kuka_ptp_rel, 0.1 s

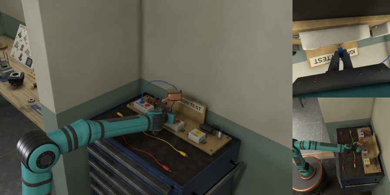R joints 6 4 101 72 24 -80, 887 -8 79, 89 28 -37, -31 95 0, 13. Camera -224 -867 991, 63 59 -50, 69 -73 1

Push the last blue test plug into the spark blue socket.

PTP_REL {A1 -0.02, A2 0.10, A3 0.28, A4 0.83, A5 -0.12, A6 -0.90}
GRIP(0.3)
